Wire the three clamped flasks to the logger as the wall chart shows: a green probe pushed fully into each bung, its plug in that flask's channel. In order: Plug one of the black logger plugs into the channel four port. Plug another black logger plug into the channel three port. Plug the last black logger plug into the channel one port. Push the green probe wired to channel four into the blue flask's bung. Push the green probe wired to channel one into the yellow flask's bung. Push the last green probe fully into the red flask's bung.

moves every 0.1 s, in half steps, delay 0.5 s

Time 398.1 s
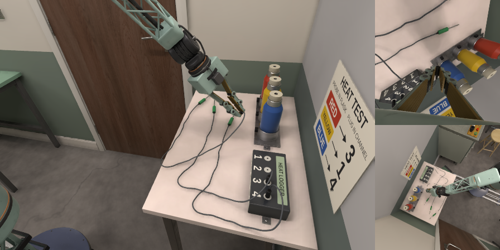C540 R538642428562578493561458567014e412490401

R539546433463478480500
R530550452470480483500
R519546469482486487500
R513536484489492492500
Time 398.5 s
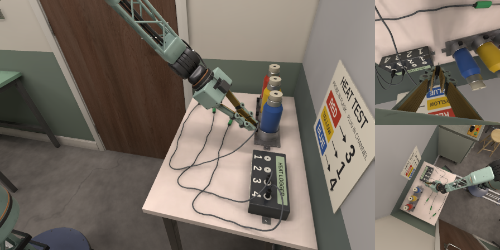C540 R547644407573565478545479587014e418498398

R507520493
R502512498
R500504498
hold
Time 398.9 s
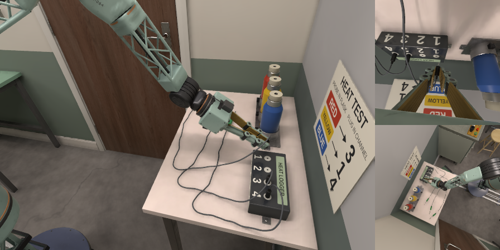C540 R554655393584549476528498596014e426512394

hold
hold
hold
R502502500496500501500
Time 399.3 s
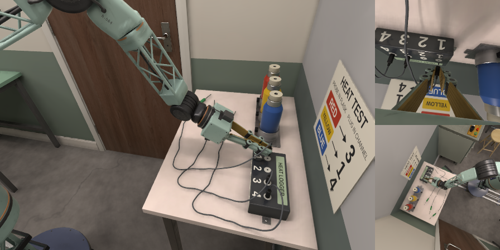C540 R555658392585548476527500596014e428516394

R502504502494500501500
R500506502
R500506500
R500510500
R500512500
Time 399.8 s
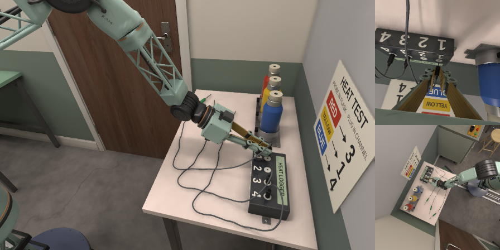C540 R555659392585548476527501596014e428516394

R500512500
R500512500
R500512500
R502512500502500502500
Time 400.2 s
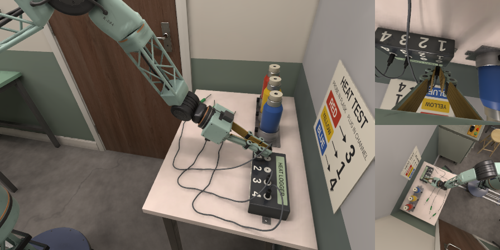C540 R555660392584548475527502596014e428518395

R502512500501500504500
R502512500
R502514500501500504500
R502518500
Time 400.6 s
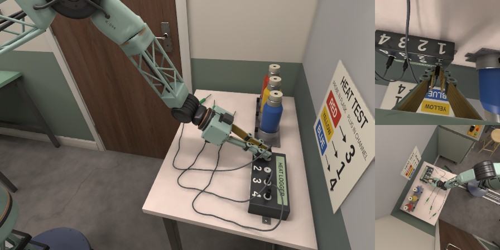C540 R555663392585547475527502596014e429520395

R502520500501498504500
R502524498
R502530498503500509500
R502534498
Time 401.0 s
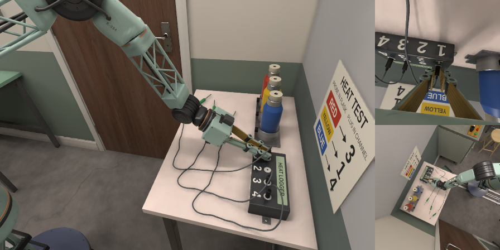C540 R555664392584548475527503596014e429520395

R502540500
R502544500
R502548498
R504504501500500502500
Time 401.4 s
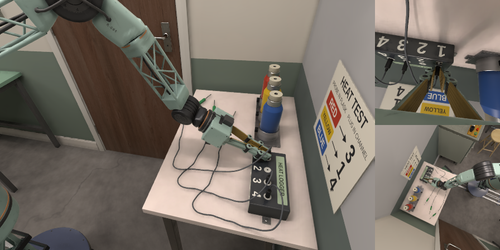C540 R555664392584548476527502596014e429521395

hold
hold
hold
hold
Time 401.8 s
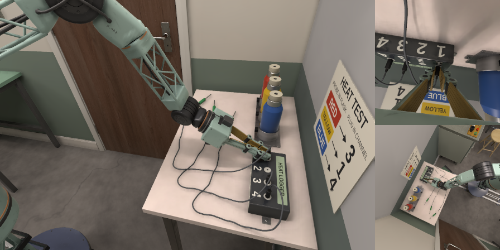C540 R555664392585547475527502596014e429522395

hold
hold
R500502500500500500500
hold
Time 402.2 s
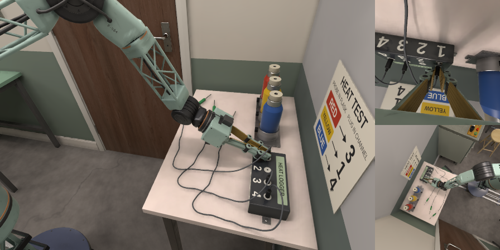C540 R555664392584548474528503596014e429521395

hold
hold
R500500500500500500500
hold
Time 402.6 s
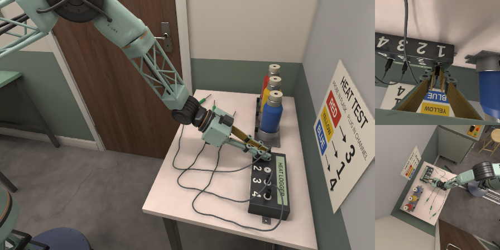C540 R555664392584548474528503596014e429521396

hold
hold
hold
hold
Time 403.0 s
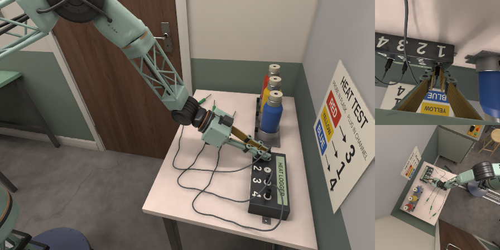C540 R555664392585547475527502596014e429521395

R500500500500498500512
hold
hold
R500500500500502500500
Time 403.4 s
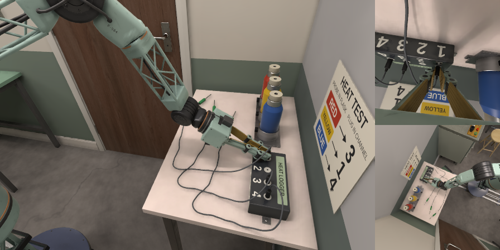C540 R555664392585547475527502596014e429521395

hold
R497500504
R493496505502500502500
R482486511503504507500
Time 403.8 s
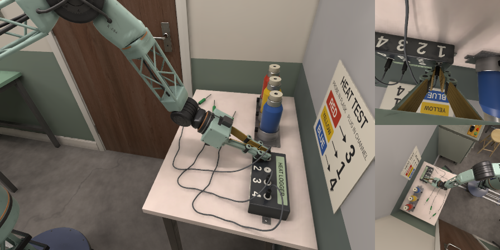C540 R555664392585547476526502596020e429521395

R469476517506508511500
R457468526514514514500
R453468529525522520500
R456472533533526523500
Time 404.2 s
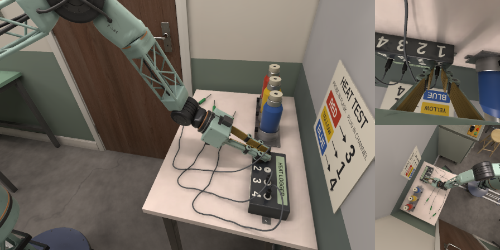C540 R555664393585547475527502596026e429520395

R464478537539526524500
R467482539543526521500
R471486540544526519500
R473490542544526517500
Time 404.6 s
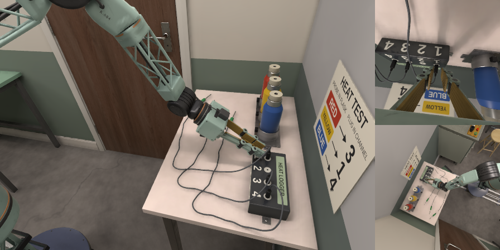C540 R546658398577558473536494593026e423508398

R477494545544524515500
R478494547542524513500
R480498549541526513500
R482504550539526510500
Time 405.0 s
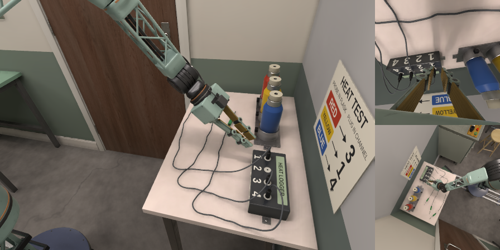C540 R539653406563575479556474579026e417497397

R484504550537526510500
R486506548535528510500
R488510549533528511500
R488514547529526511500
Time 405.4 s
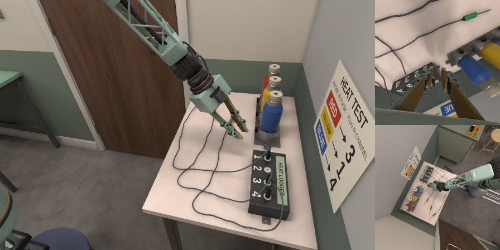C540 R534652415554583491571461559026e415493395

R493514545528526513500
R493516543528526515500
R495518542526526514500
R497520544528526517500
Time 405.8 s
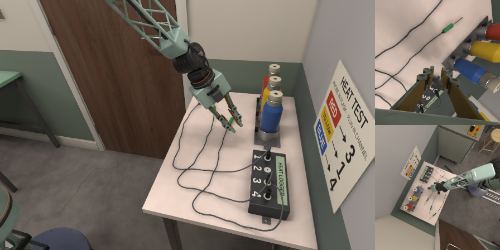C540 R531653426548588502583454531026e415493396

R497522544529526519500
R500524540531526521500
R502528541533524521500
R506530541537524522500
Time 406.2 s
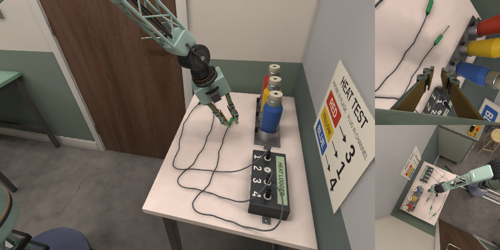C540 R530656435541591510591459503026e417497397

R506532537537522522500
R509528532534516518500
R506524523524510512500
R506516513515504506500
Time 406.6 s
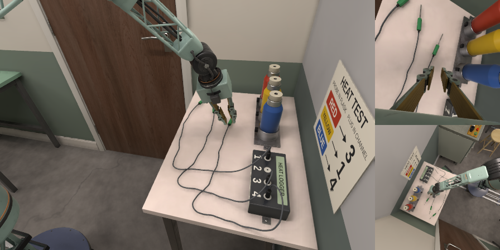C540 R529661445530593521594475477026e422505396

R503508507510502502500
R502504500
hold
hold
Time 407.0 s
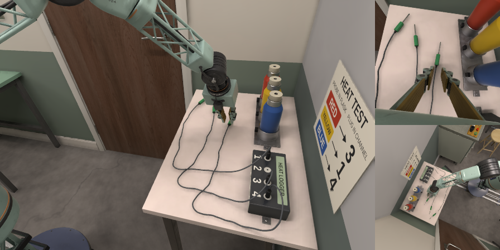C540 R531667452521590538591496459026e428515393

R503504509
R506506515
R510516526
R515522531
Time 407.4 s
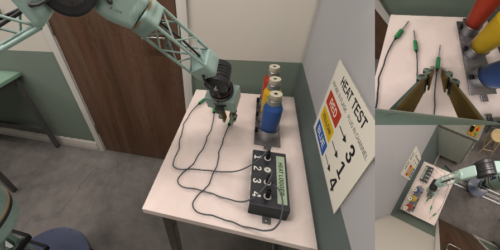C540 R531669454520588542590500457026e429517391

R517530535500500498500
R513534530
R511530522
R506524513
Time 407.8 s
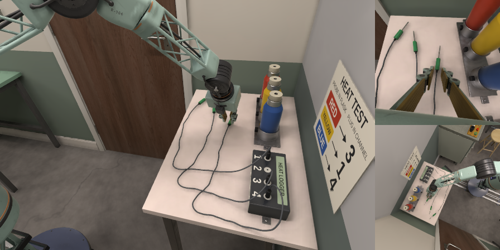C540 R532671457520588542591500458026e429520393

R503514507
R500508502
R500504500500500500500
hold
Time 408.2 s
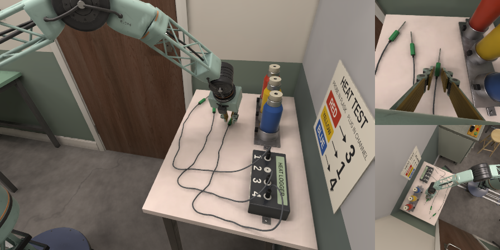C540 R535678463520589542591500458026e431529397

hold
R500504500500500500473
hold
hold
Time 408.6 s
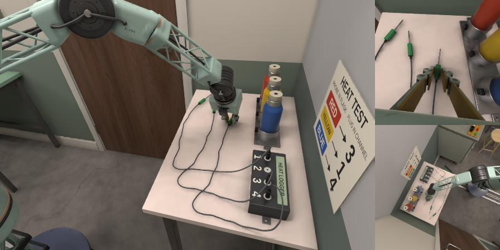C540 R536680464520588543591500458026e432531398

hold
hold
hold
R500500500
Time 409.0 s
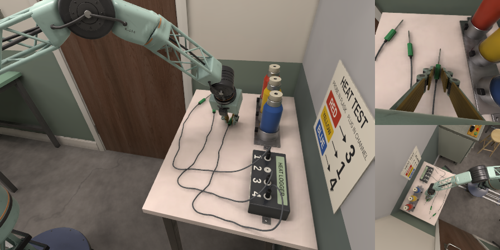C540 R536680464520588542591500458020e432531398

R500492500498500498500
R500480500497498495500
R500460498491492491500
R503444496482486483500
R501430494473478477500
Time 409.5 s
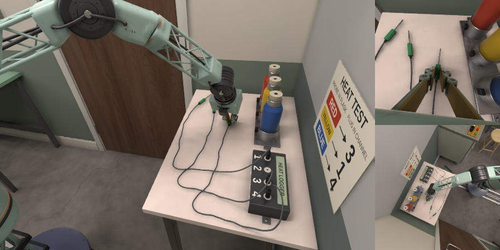C540 R536680464520588542591500458016e432531398

R505420495466472470500
R507416493463466468500
R508414491463464466500
R510414489465464466500
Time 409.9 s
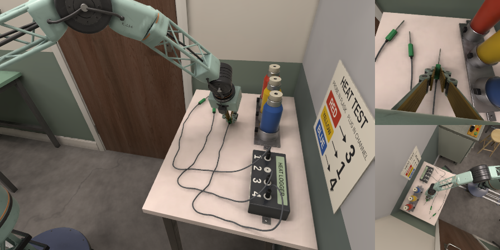C540 R536672464525589539593490464016e428523399

R512412488465462468500
R517410484462460472500
R519410481462460472500
R522410479462462474500
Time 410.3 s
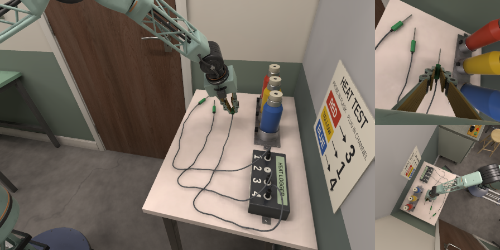C540 R537657462537589527593465489016e419506404

R526414480461464476500
R530418476457468479500
R533418473455470479500
R537422470451474478500
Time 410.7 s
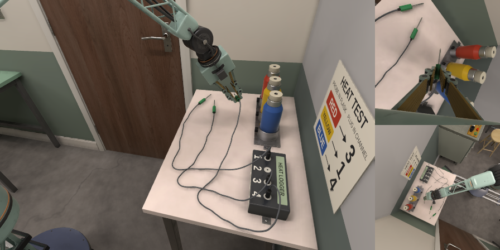C540 R540637459551584518580446527016e411492405

R542426466447476475500
R550432467445480475500
R556438464446484473500
R560456465448490473500
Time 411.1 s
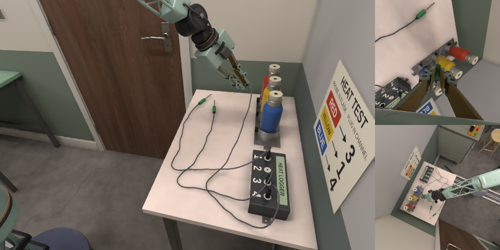C540 R546617453562578508555449567016e406484405

R564472468450492472500
R557486475457494475500
R548498481469498479500
R530504489482500485500
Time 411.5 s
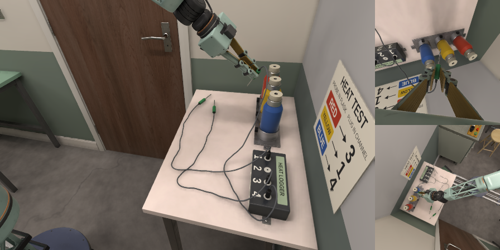C540 R554604447572569494536470588016e404483407

R519504495
hold
R502502498
R500500498498500500500
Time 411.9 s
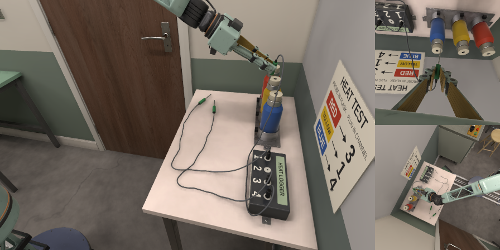C540 R567599440583551478527497596016e408493412

hold
hold
R502504502
R504510503498500500500
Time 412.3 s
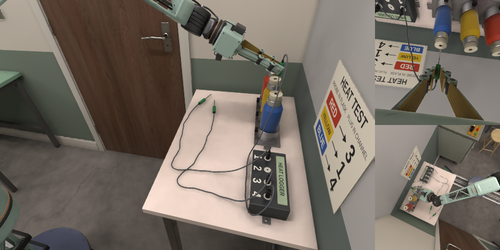C540 R570600439585547476527499596016e410496413

R502516502
R500520502498500500500
R500526500
R502534500
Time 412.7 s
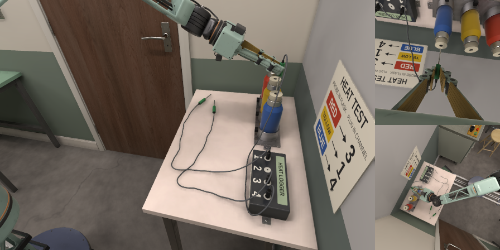C540 R570600439585547476527500596016e410497413

R502542500
R500546500
R500548500
R500552502
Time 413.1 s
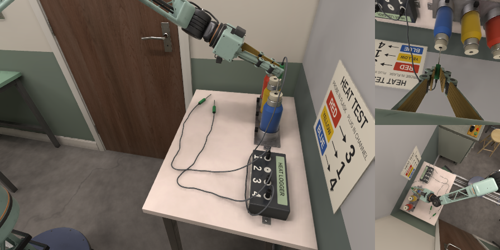C540 R570604440585547475527501596016e411500414

R502558500501498504500
R502560500503498507500
R502550500505498509500
R504546501502500511500
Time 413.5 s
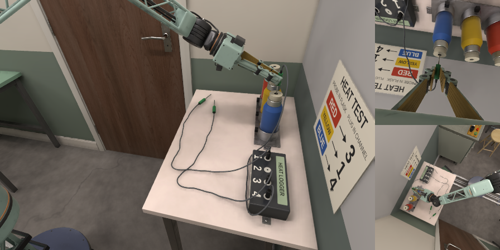C540 R570612439585546475527501596016e414505415

R502548500
R502554500
R502556500
R502554498
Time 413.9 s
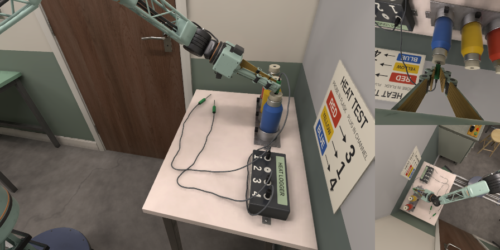C540 R570620439585547476527501596017e415510416

R502540500503498509500
R502524500
R500514500501498506500
R500508500502498502500
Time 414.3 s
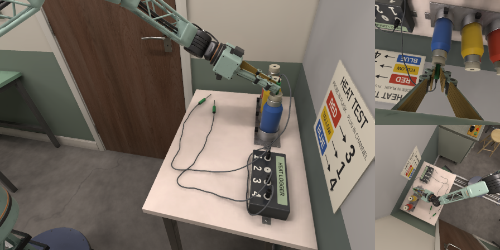C540 R570620439585546475528501596016e416511417

R500506500
hold
hold
R500500500500500500500
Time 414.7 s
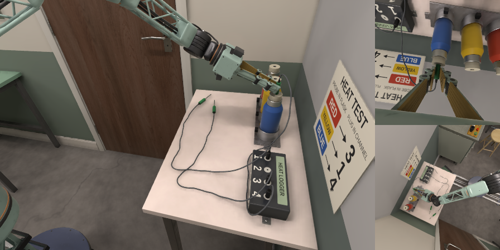C540 R570620439585547476527501596016e415509416

hold
hold
hold
R500500500500500500510
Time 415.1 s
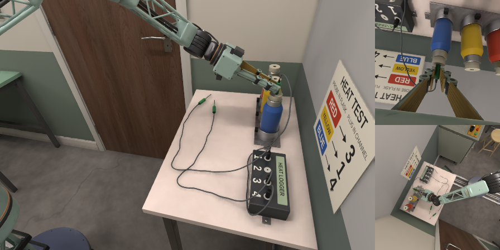C540 R570620439585547476527501596016e415509416

hold
hold
hold
hold
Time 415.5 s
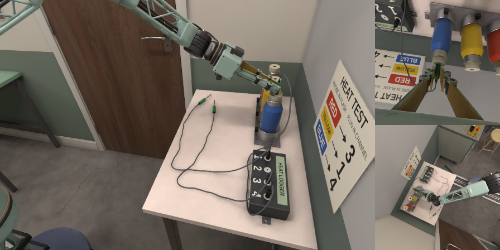C540 R570620439585547476527501596016e415509416

R493500503500500502500
R485496506
R470488513505500505500
R454484521513502510500
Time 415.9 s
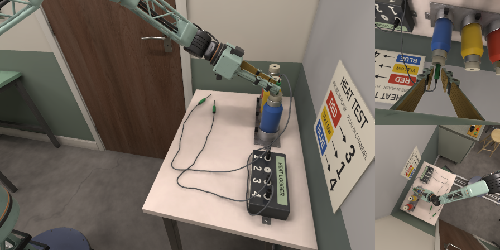C540 R571620439585547476527501596027e415509416

R439482529524506514500
R428488535536510518500
R423496538545516521500
R422504544551520524500
R425516549552522527500
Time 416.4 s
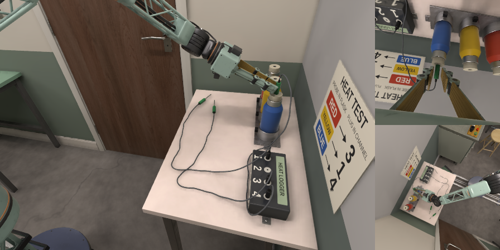C540 R564618442583551478527498596027e412503416

R427524549554522527500
R427528549555524525500
R427532551553526525500
R429538553551530524500
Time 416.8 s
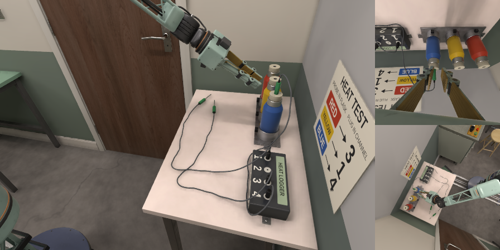C540 R550616450576564487536476590027e404489415

R431542554549532524500
R431550554547534526500
R430552556544536527500
R432556556540538527500
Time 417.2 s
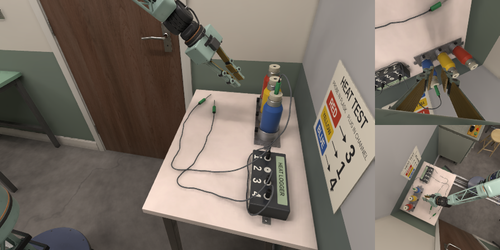C540 R534621460563577502557452567027e400482413

R436556557538540526500
R438560557536542528500
R440562559534542530500
R446566560532542529500
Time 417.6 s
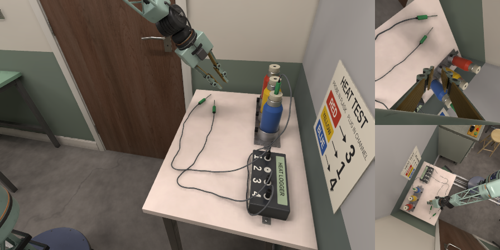C540 R519631472552584516578445530027e398482415

R452568559532544529500
R460570560530544529500
R468570558528542527500
R480564549525534522500
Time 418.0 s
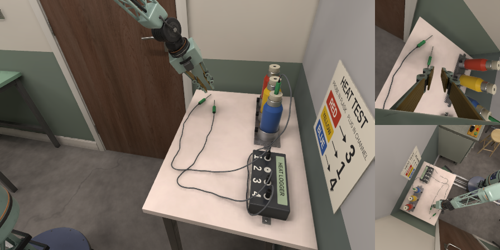C540 R505643484543587524590459489027e399486420

R491552541520526515500
R500536528513518510500
R501522518507508505500
R503508509
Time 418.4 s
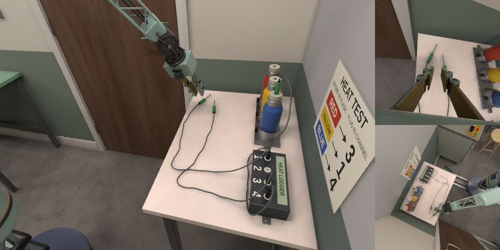C540 R495660499533589531584487448027e401497427

R502502502502500500500
hold
hold
R507502507
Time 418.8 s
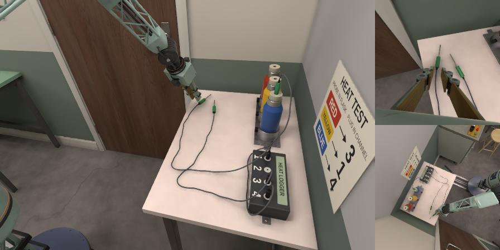C540 R493668504530589534577499436027e404504431

R512508514
R519516521
R526522526502500498500
R526530528
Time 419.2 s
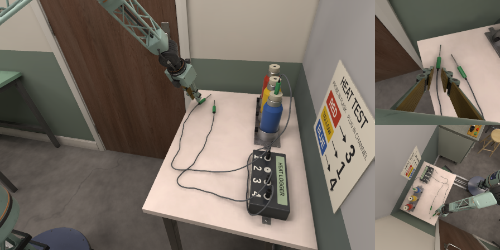C540 R493669505530589535576500436027e404505431

R524534526
R517530519500500498500
R510524512
R505516507
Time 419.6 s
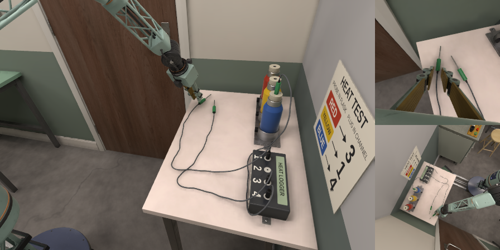C540 R497672509530589536577500436027e406511433

R502510502
hold
R500502500500500500500
hold
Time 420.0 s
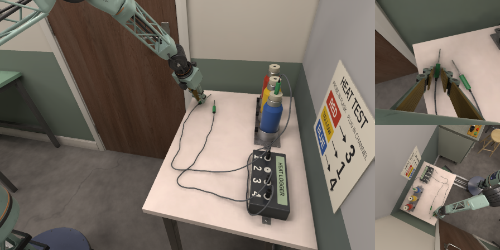C540 R501678513530589535577500436027e408519435

hold
R500502500500500500490
R500502500500500500490
R500502500500500500490
